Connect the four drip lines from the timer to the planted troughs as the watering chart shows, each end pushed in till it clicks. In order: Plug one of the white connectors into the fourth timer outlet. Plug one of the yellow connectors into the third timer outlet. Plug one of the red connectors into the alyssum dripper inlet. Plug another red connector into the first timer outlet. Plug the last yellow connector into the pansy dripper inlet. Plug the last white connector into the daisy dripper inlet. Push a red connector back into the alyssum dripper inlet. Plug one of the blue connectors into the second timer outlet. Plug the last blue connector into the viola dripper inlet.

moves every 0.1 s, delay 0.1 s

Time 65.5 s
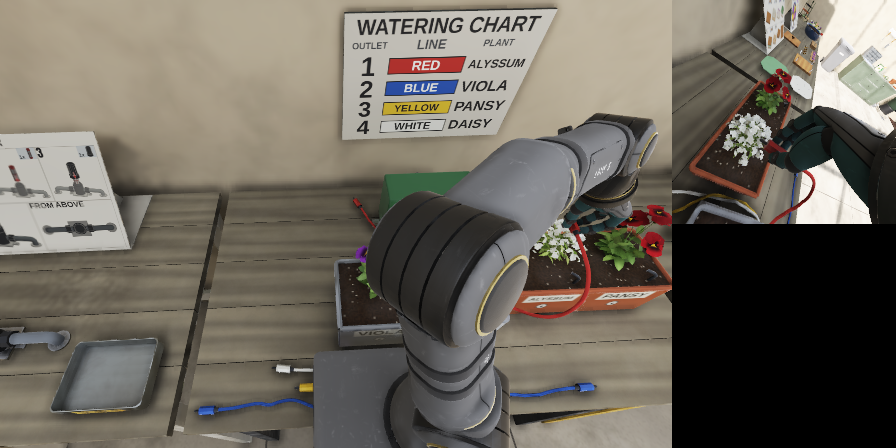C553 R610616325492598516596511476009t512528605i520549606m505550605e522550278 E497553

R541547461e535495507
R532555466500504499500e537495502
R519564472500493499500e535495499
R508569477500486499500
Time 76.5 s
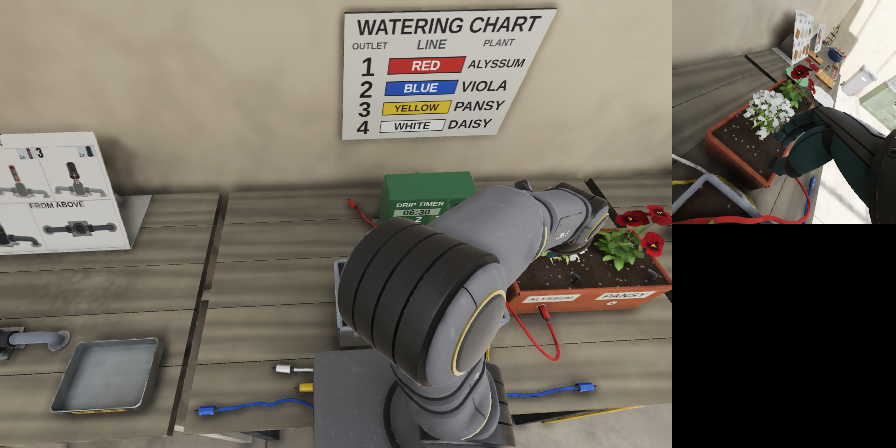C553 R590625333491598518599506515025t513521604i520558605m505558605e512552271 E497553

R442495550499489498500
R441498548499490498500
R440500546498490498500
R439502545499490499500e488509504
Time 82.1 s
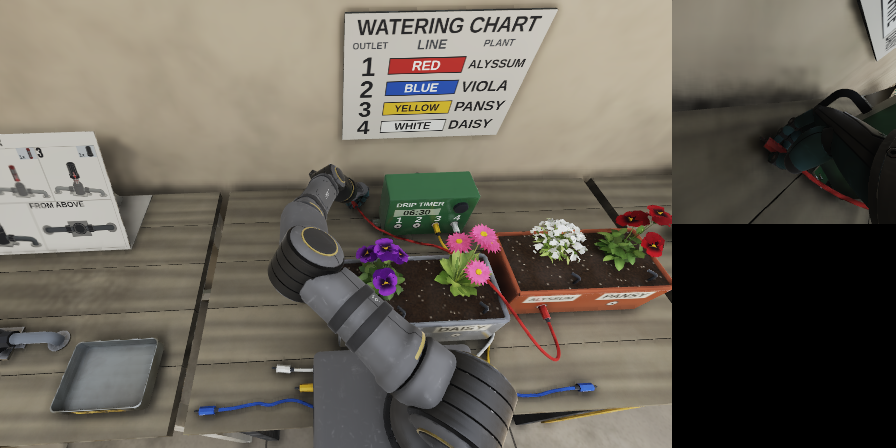C553 R515677398494599511584499554009t513528604i520550605m505549605e491599305 E497553

R499487501t501513496i499493498m500493498
R495474501500502501500
R484467498499508502500
R474467493499514503500
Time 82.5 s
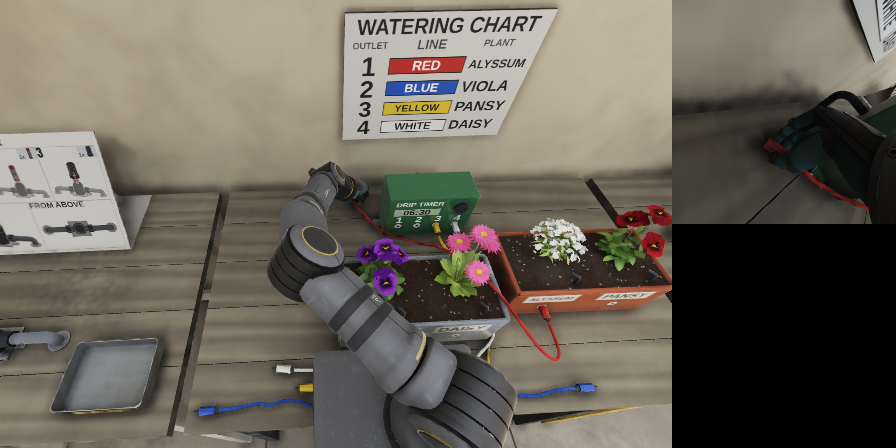C553 R514673398494599511585499553010t513527604i520550605m506549605e491597304 E497553

R472471479499519504500
R476475463499521504500t501515495m499493496e484489473
R489477448499520505500t502517494i498492497m499492496e482479463
R502479440499518504500t502519493m499491495e483474456
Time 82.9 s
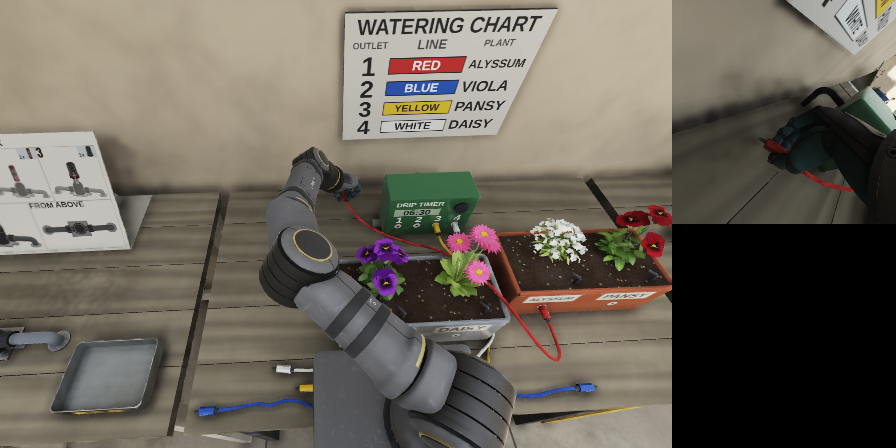C553 R506664391492599512593503536010t513527604i520549605m506549605e487593297 E497553

R516484437499515504500t502520492i498491496
R527491439498513503500
R539501445498511502500
R549510454499510502500
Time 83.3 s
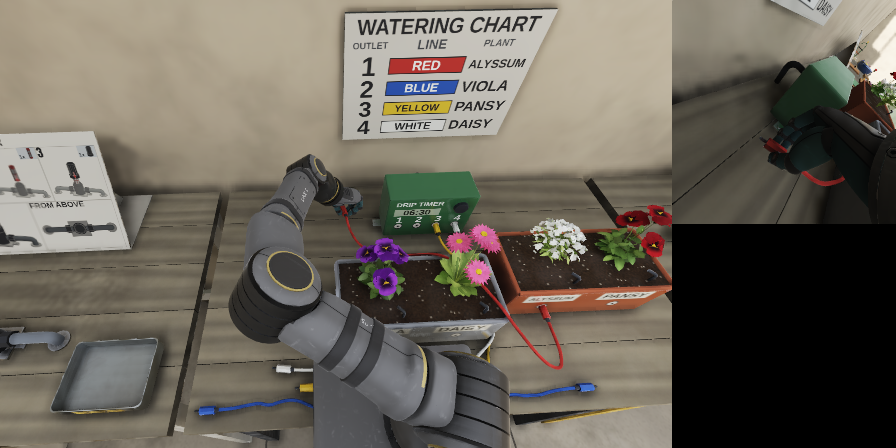C553 R510659373489599513598508520009t513528604i520550605m506549605e484584284 E497553

R557517465499508501500
R561520477499507501500
R561519488499506501500t500513496i499493498m499494498
R556515497499506501500t499514495i499492497
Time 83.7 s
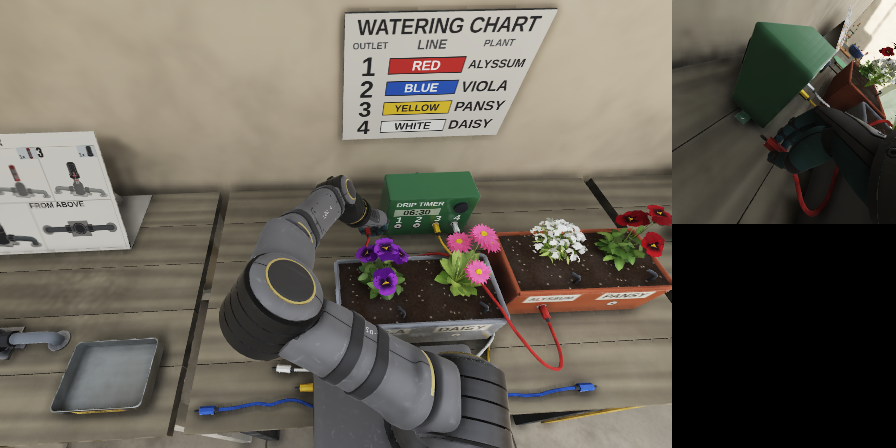C553 R527664362489599513599510512009t515528604i520551605m506549604e486580284 E497553

R547510503500505501500t499516494i499491497m499493497
R537505506500504501500t499518493i498490496m499492496
R524502506t500519493i498490496
Rt499516494i498491497m500493496
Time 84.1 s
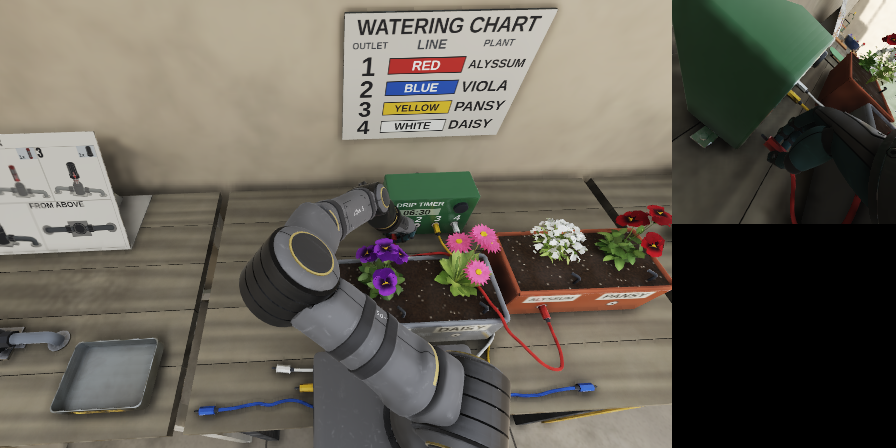C553 R541668362488598513599511506009t514528604i520550605m505549605e490579292 E497553

Rt499513496i499493498m500494497
hold
hold
hold
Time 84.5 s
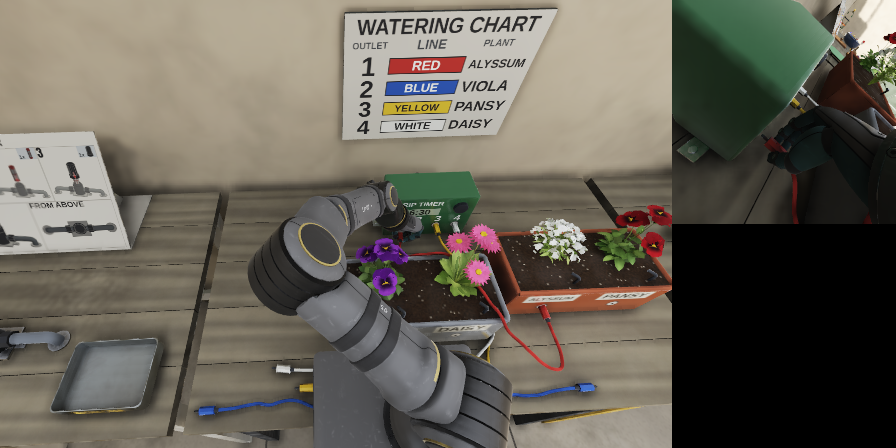C553 R543668363488598513599511506010t514527604i519550605m505549605e491579293 E497553

hold
hold
hold
hold
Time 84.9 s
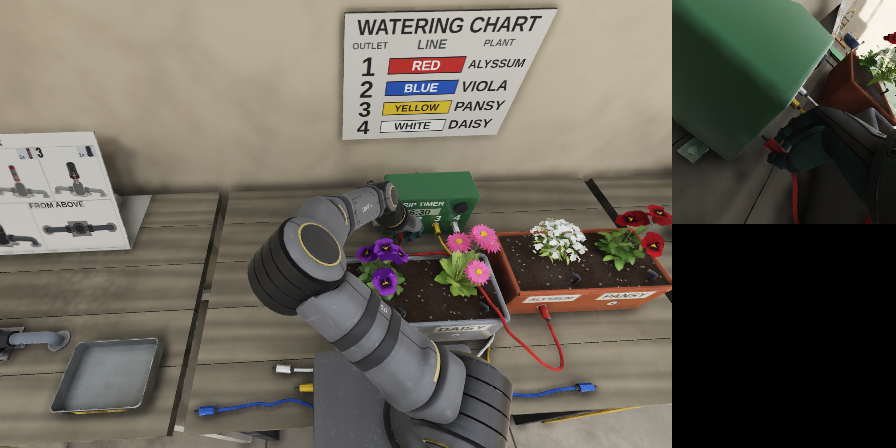C553 R543668363488598513599511506010t513527604i519550605m505549605e491579293 E497553

hold
hold
hold
hold
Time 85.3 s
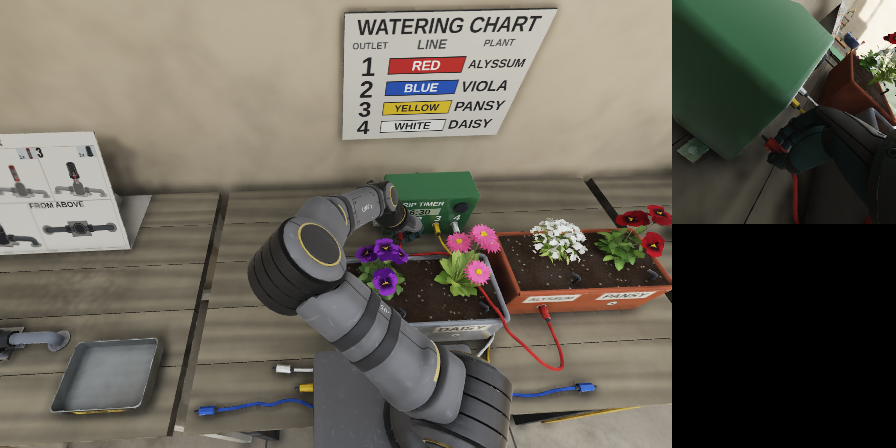C553 R543668363488598513599511506010t513527604i519550605m505549605e491579293 E497553

hold
hold
hold
hold
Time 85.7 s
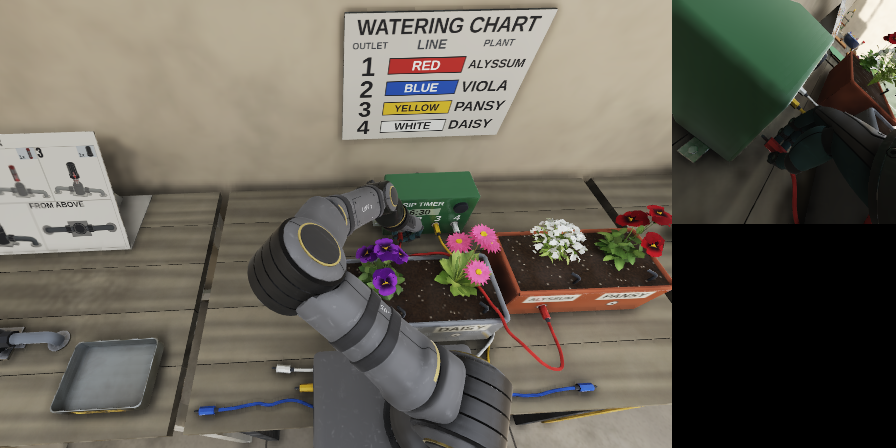C553 R543668363488598513599511506010t513527604i519550605m505549605e491579293 E497553

hold
Rt499514495m500494497
hold
hold
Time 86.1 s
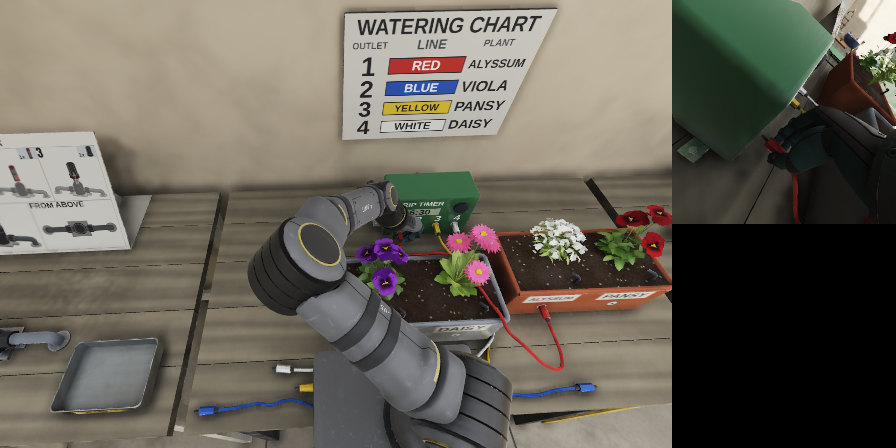C553 R543668363488598513599511506010t513527604i519550605m505549605e491579293 E497553

hold
R501500500
R500501501500501500500
R499503502
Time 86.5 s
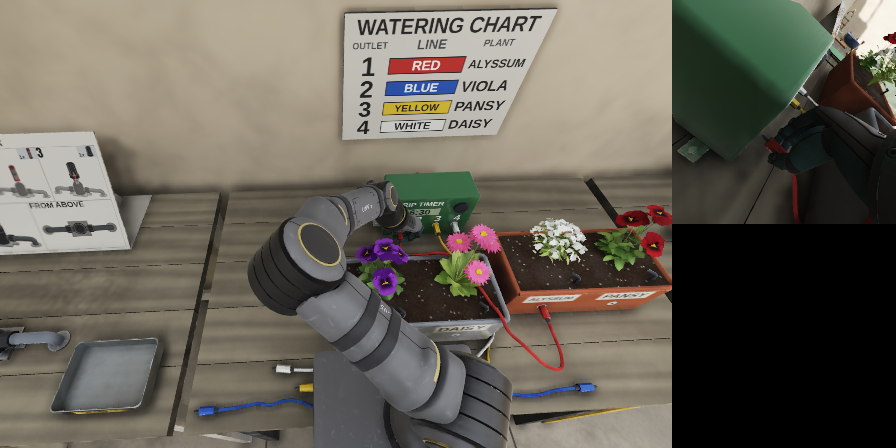C553 R543668363488598513599511506010t512527604i519550605m505549605e491579293 E497553

R499503503500501499500
R499502504
R500501504
R500500505t499515495
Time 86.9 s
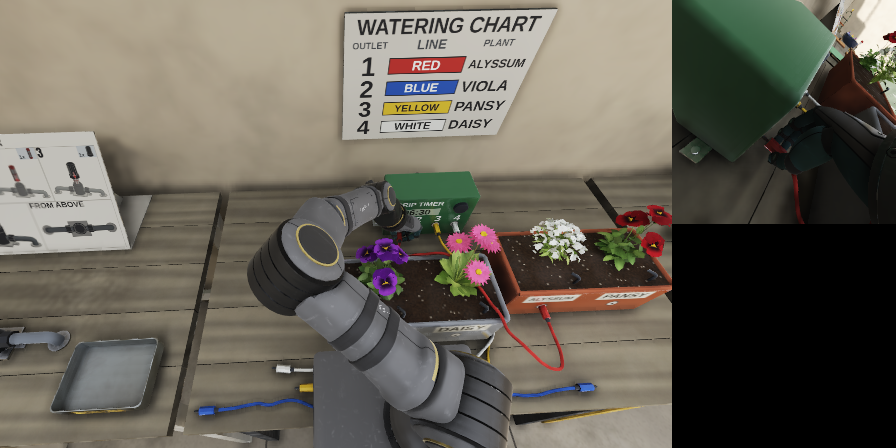C553 R542669364489598514599510505010t512527604i519550605m505549605e490581293 E497553

R501499505t499514496
R500499505
Rt500515495m500493497
Ri499493498
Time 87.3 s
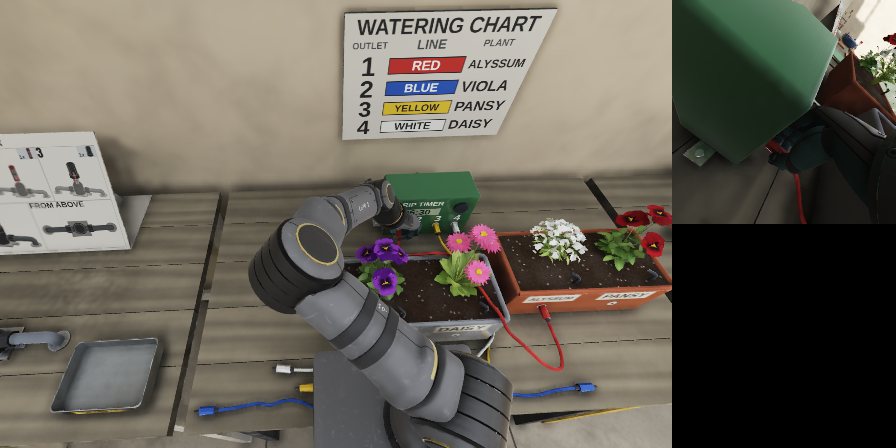C553 R542669365489599514599510504010t512527605i519550605m505549605e490582294 E497553

Rt501517494i499492497m500492496
Rt501518493i499490497m499491496
Rt501519492i499490496m499491495
Rt501519493
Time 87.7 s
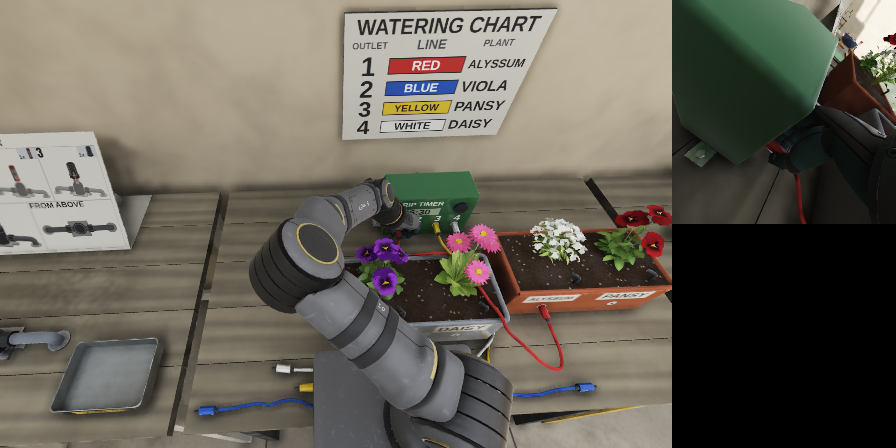C553 R542669366489599514599510504009t512528604i520550605m505549605e490582294 E497553

Rt501521492i498489496m499490495
R501500503t502522491i498488496m499489495
R501500504
Rt502523491
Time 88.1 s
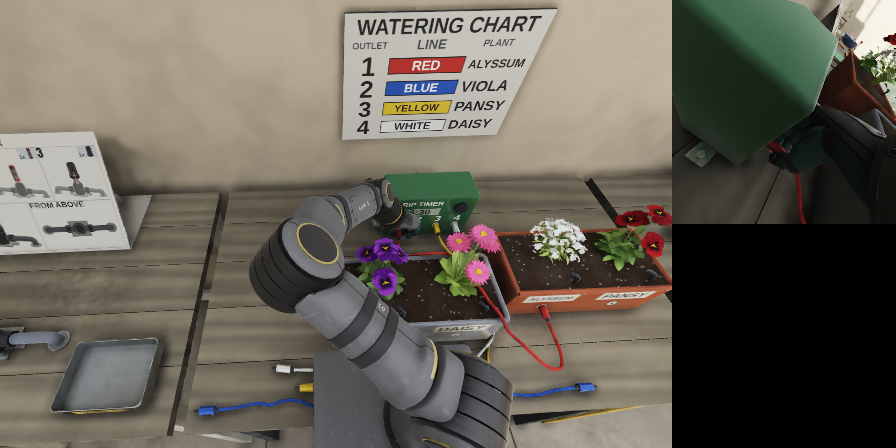C553 R542669366489599514599510504009t512528604i519550605m505549605e490582295 E497553

hold
hold
R500499502
hold
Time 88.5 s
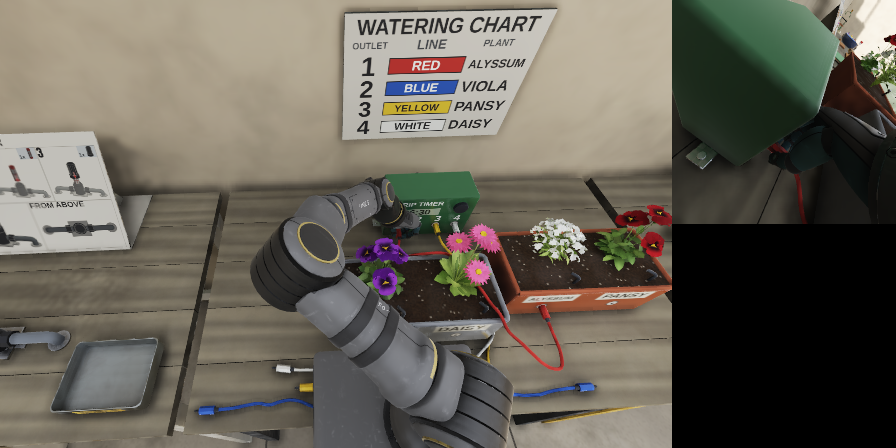C553 R542669366489599514599510504009t512528604i519550605m505549605e491582295 E497553

hold
R500499504t503526489i498487495m500488494
R500499506t503526488i498487494m500488493
R500499509
